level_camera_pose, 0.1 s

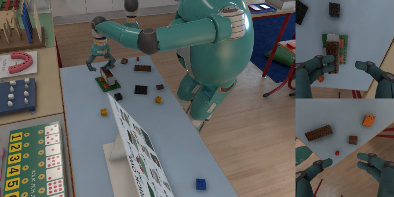R -73 702 1275, -1 100 0, -95 -1 30, 56, tips 0 -37 135, 12 36 136, -12 36 136. L -214 707 1032, -7 100 -3, -87 -8 -48, 45, tips 0 31 130, 12 -31 132, -12 -31 132. Base. Camera 804, 2 65 76, 100 -3 0
R482676569499600500405499530056t500500500i500500500m500500500 L446677508493600497413492452045t500500500i500500500m500500500 B500500500

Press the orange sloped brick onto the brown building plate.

R477676566499600500406499535056 L447674503493600497412493453056t500506505i500495504m500495504
